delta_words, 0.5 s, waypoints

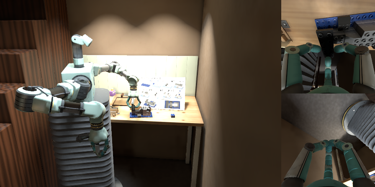R -205 640 889, 1 100 0, -1 0 100, 0, tips 0 -6 146, 7 6 146, -6 6 147. L -69 735 1660, -2 96 -28, 90 14 42, 34, tips 0 25 133, 24 -15 133, -18 -11 131. Base. Camera 810, 0 34 94, 100 1 0

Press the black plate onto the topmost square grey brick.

R right 0 ccw 1t500504499i496498498m504498497 L up 12 open 8t500504500i501500499m493496501 B501500500
